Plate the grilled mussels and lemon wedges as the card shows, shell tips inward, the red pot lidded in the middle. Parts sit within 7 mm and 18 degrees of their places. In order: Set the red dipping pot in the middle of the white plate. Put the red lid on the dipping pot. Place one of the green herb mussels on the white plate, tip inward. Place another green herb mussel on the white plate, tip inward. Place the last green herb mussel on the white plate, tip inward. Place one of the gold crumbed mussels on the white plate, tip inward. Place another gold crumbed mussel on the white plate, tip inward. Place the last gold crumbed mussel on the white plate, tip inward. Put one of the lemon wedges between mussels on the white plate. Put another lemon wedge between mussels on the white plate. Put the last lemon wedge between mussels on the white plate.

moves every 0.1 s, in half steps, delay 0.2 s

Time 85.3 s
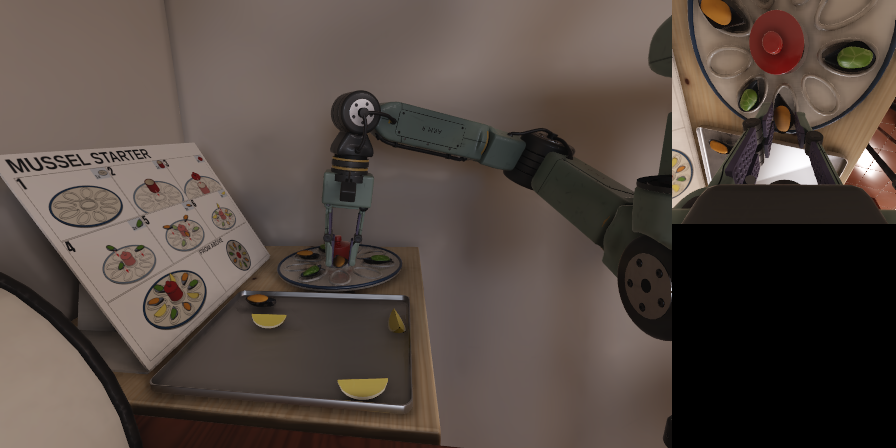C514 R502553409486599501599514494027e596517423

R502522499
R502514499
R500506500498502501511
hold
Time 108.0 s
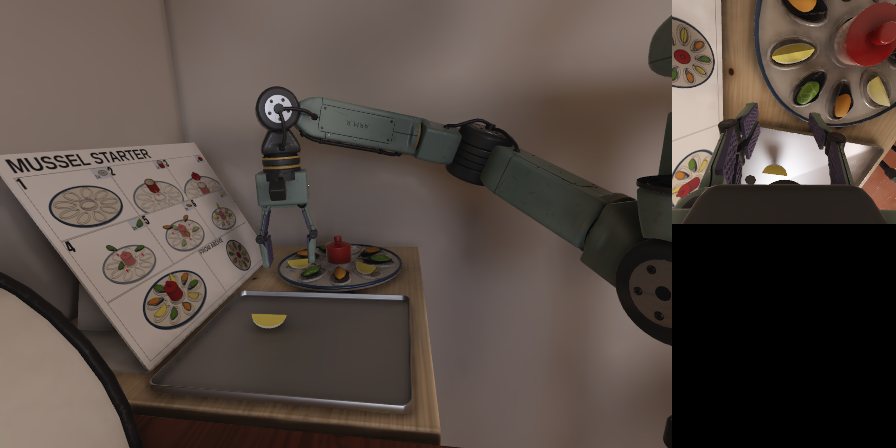C514 R479551404500600501600500499064e566512417

R487506395
R489510407499502498500
R491512434
R494510460
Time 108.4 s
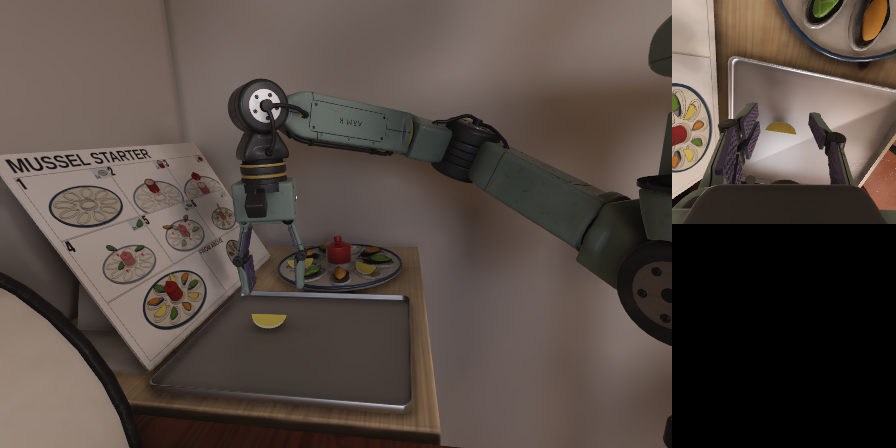C514 R476551379500600501600500498064e558509413

R497506479498500501500
R500504491
hold
hold
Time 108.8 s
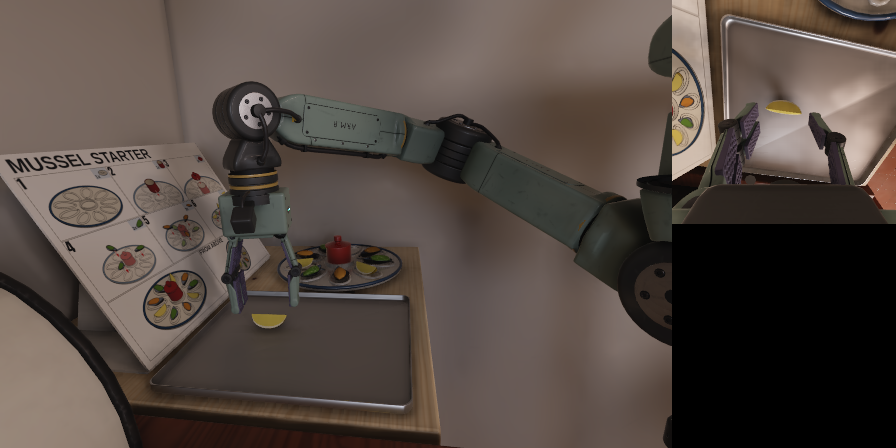C514 R474553371500600501600500497064e554509410

R500500500
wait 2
R499510498
R499520498
R499522498
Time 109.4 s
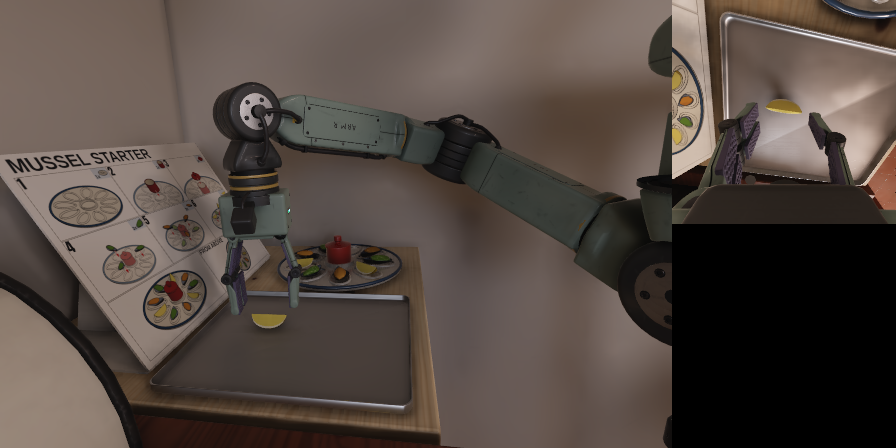C514 R474553370500600500600500498064e554509410

R500520500
R500512500
R500506500500500500486
hold
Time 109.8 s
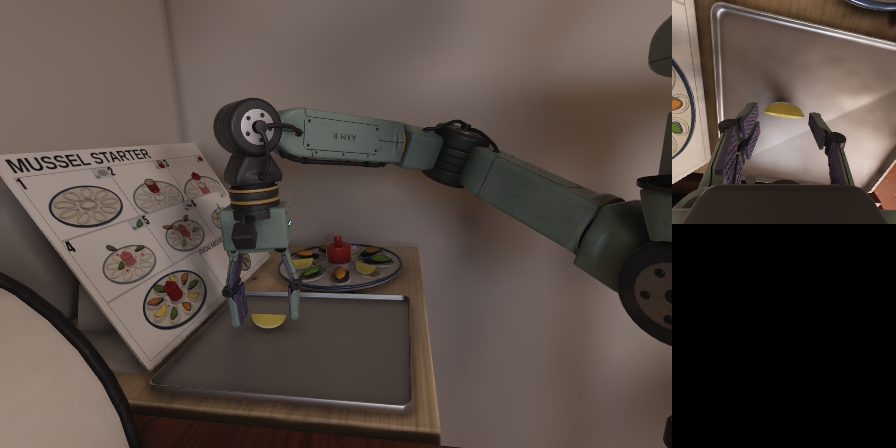C514 R474558370500600500600500498064e553511411

hold
hold
R500498500
R500490500
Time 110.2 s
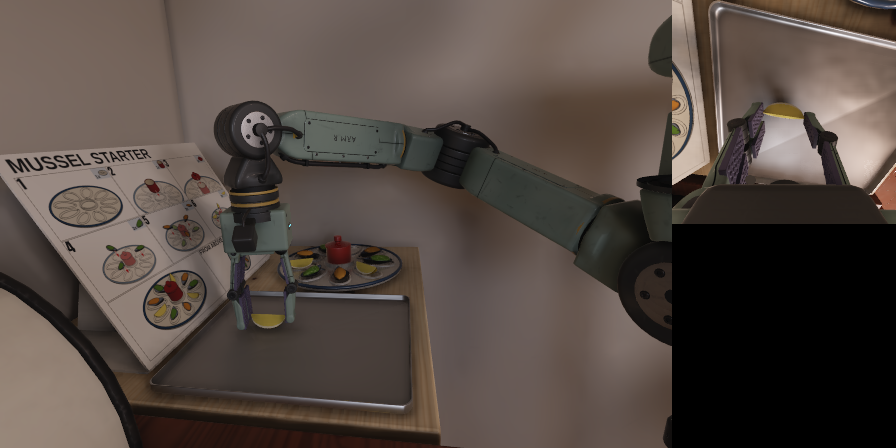C514 R474559370500600500600500497051e553512411

R502478503500502500500
R508452518500512500500
R515428540500524500500
R527418569500544500500
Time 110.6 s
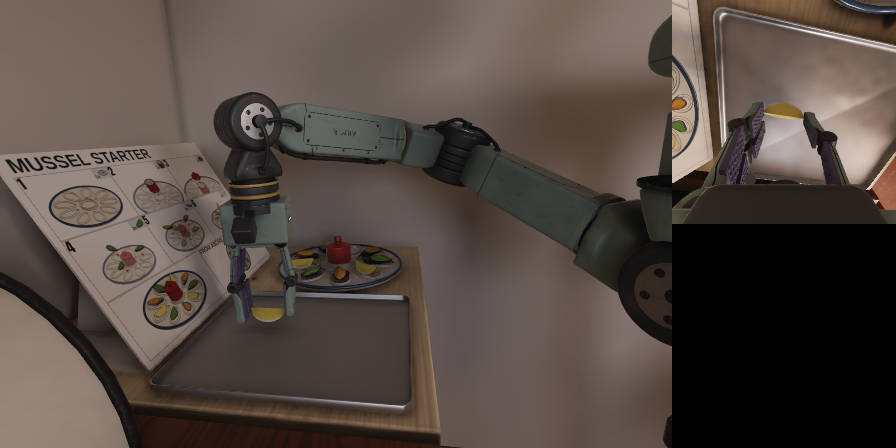C514 R475555371500600500600500496051e554511411

R538420593500560500500
R543438606500568500500
R546458612500572500500
R546482612500572500500
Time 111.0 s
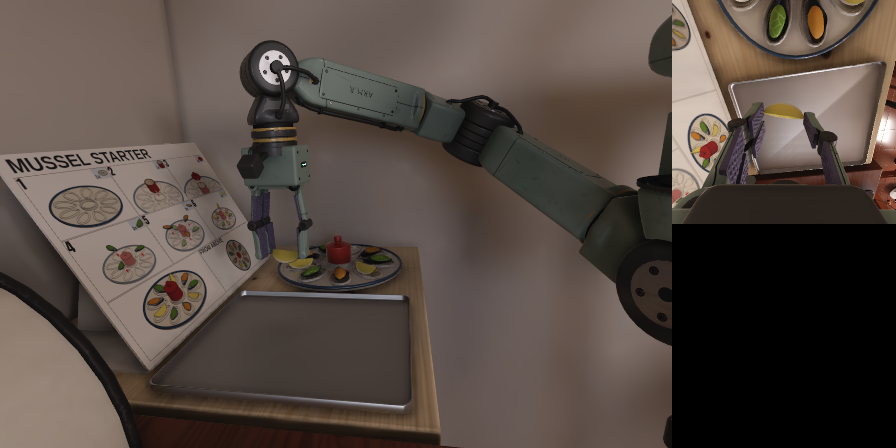C514 R482538388500600500592500460051e563502411

R546494612502572499500
R547500613502574499500e545512516
R546500612500572500500e538516515
R545502613500572500500e533516514
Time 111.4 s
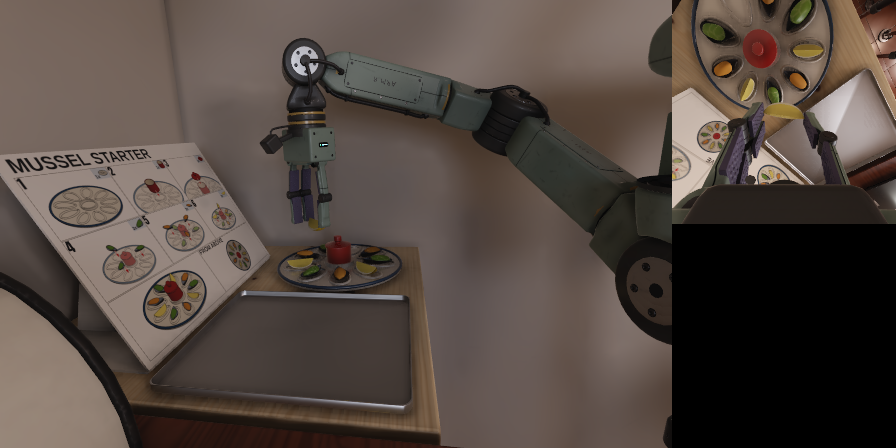C514 R491534409500600500562500422051e577499413

R544502608502570499500e525510509
R539512595502562499500
R533524584502552499500
R522540561502538499500
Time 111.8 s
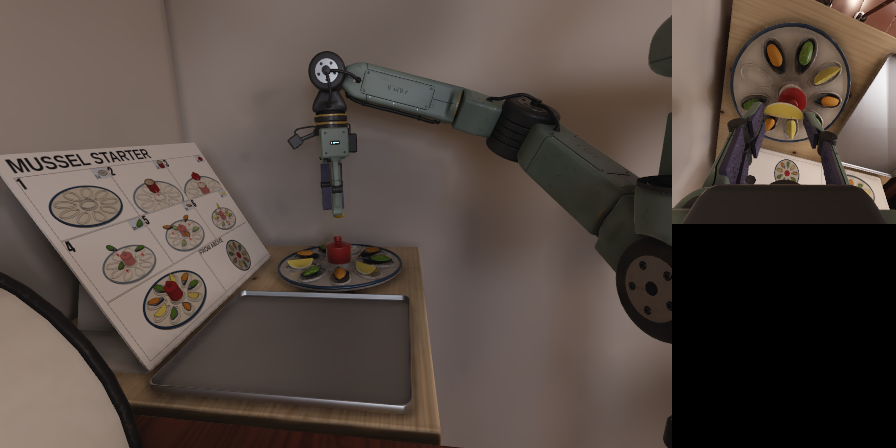C514 R502534436500600500505500400051e585502416

R514552538502524499500
R508552518500512500500
R504548507501504502500
R501538502
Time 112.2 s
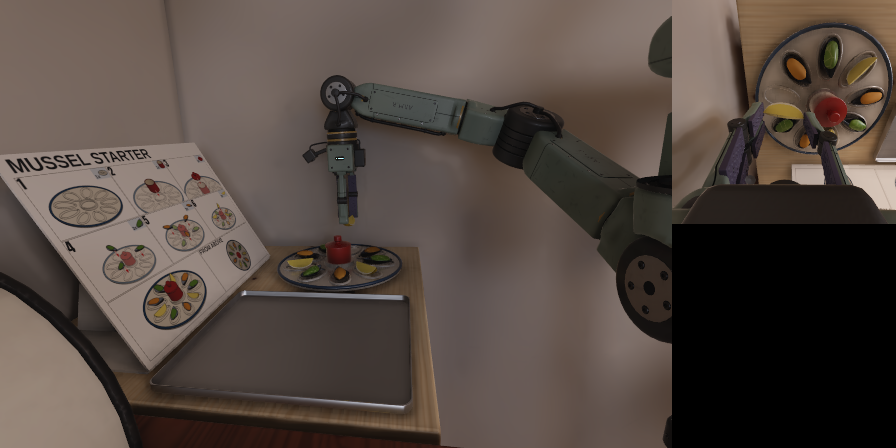C514 R507543448500600500479500402051e588506418

R499524498
R499512498500500500500
R500506500
hold
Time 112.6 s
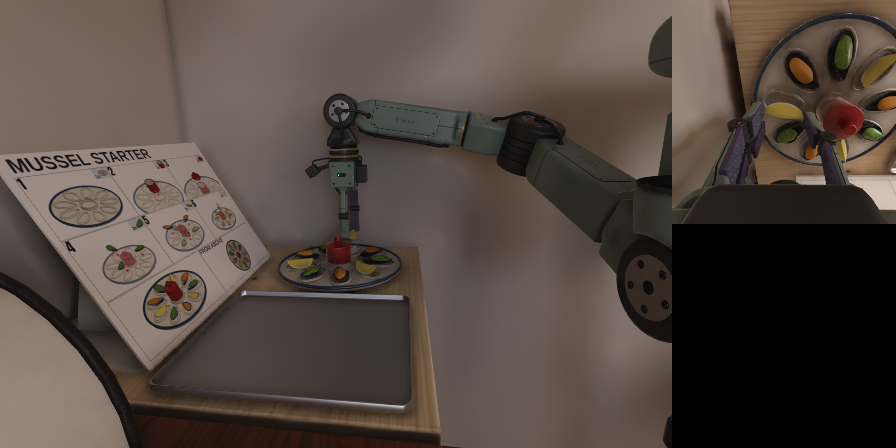C514 R507551448500600500479500402051e591509420

hold
hold
R499512498
R497526499
R498528501
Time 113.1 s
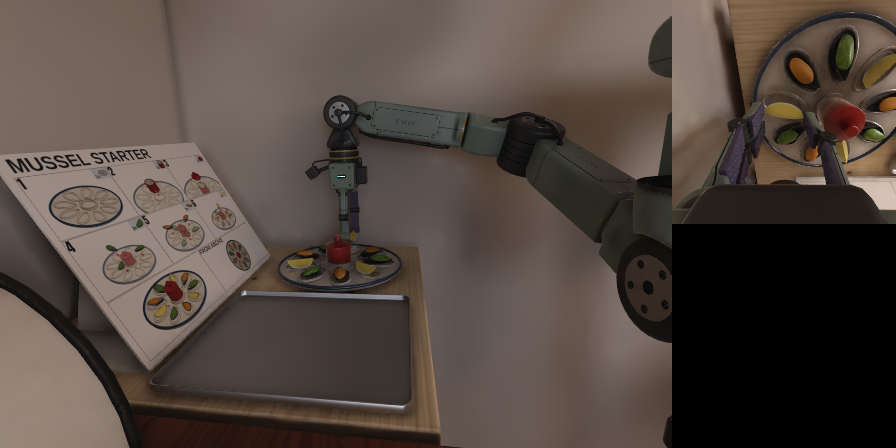C514 R507551449500600500478500402051e591510420

R500522500
R502514499
R500508500500500500506
hold
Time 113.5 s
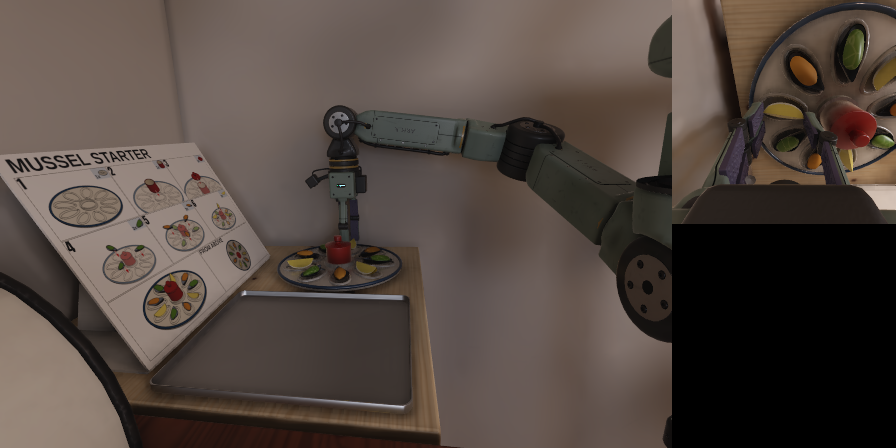C514 R507556448500600500478500402051e591512421

hold
hold
R500498500
R500490500
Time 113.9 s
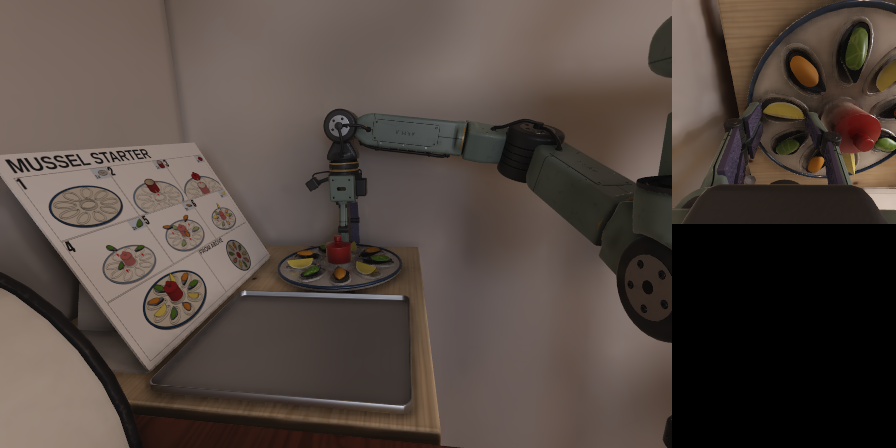C514 R507557448500600500478500402057e592513421

R500476500
R500450500
R499428498500500500540
R496414493500500500540
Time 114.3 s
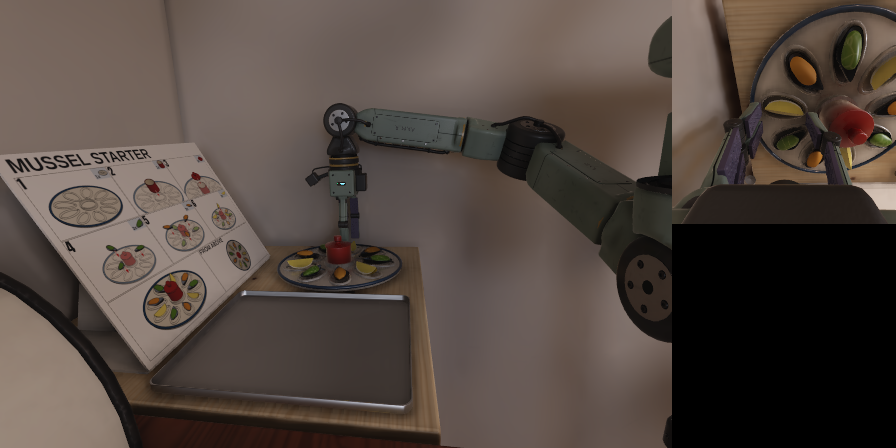C514 R507553449500600500478500402057e591511421

R489410484500500500540
R476418465502500499540e461470483
R466430451502500499540
R460456445499500498540
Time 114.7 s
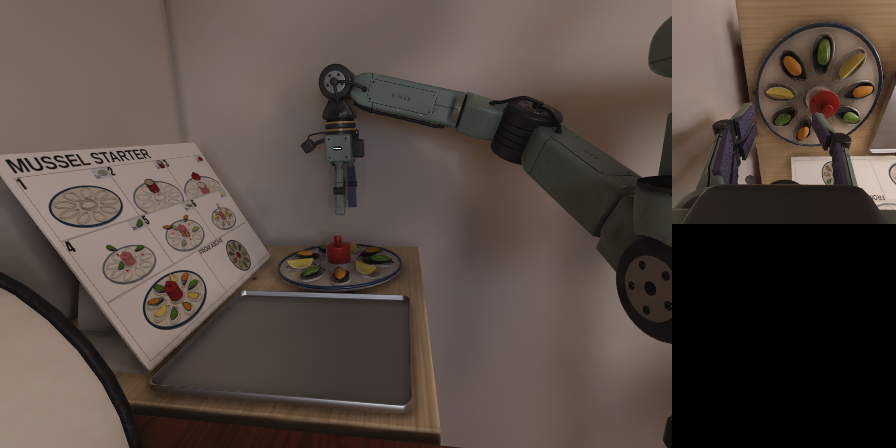C514 R505535446500600500478500402076e587503417

R463478445e466494492
R471494457e477504499
R479500471
R489502485
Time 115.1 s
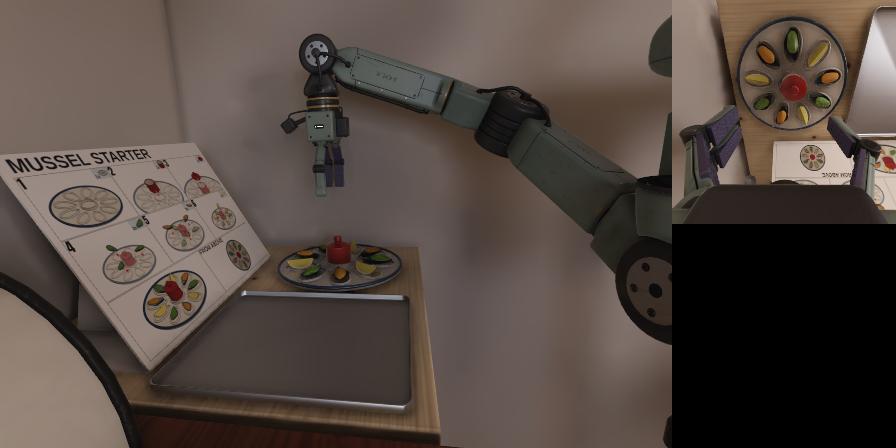C514 R497526434500600500478500402111e578500414

R494500494
hold
hold
hold
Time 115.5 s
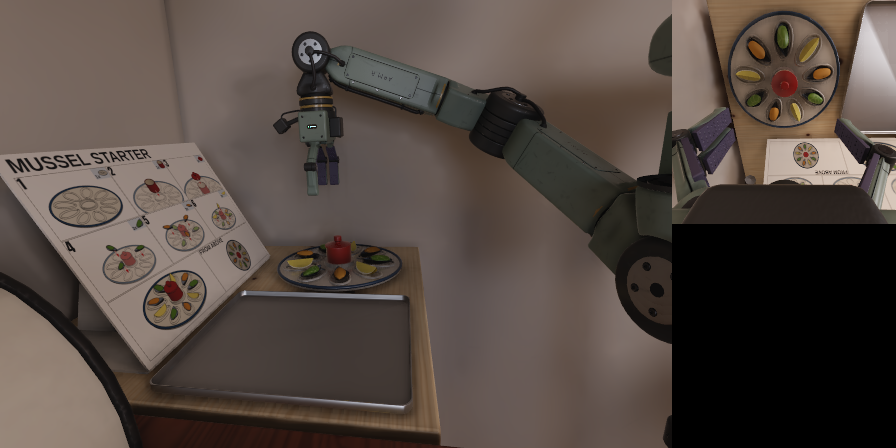C514 R495526431500600500478500402120e576500414

hold
hold
hold
hold
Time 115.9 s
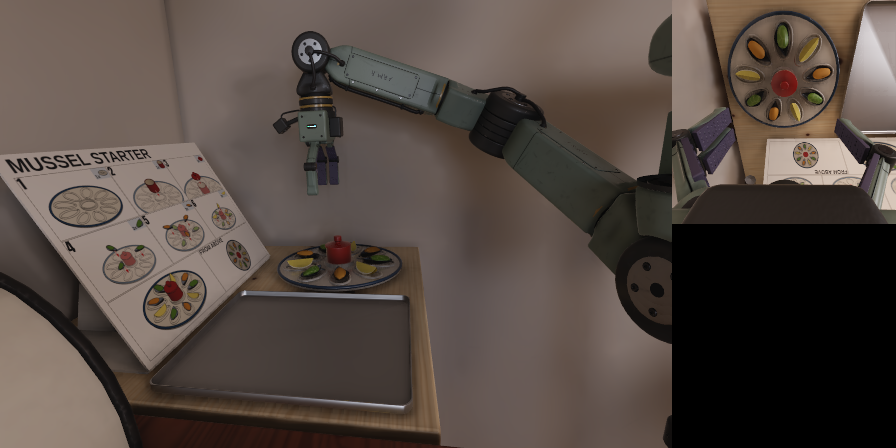C514 R495526431500600500478500402120e576500414

hold
hold
hold
hold
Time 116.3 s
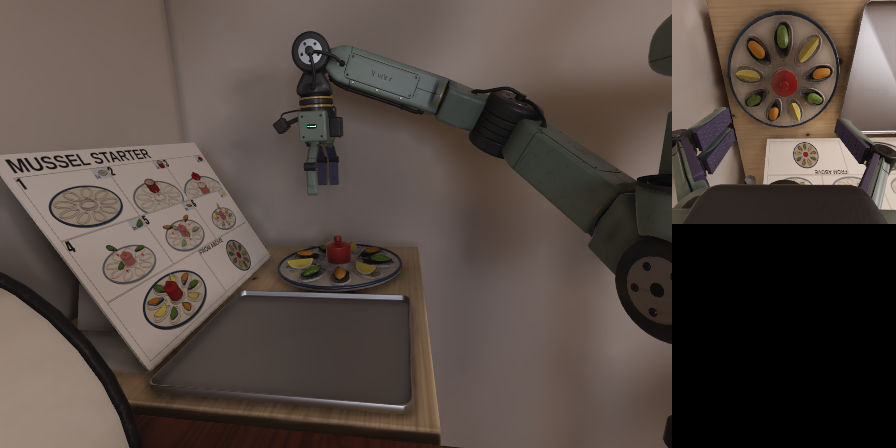C514 R495526431500600500478500402120e576500414

done
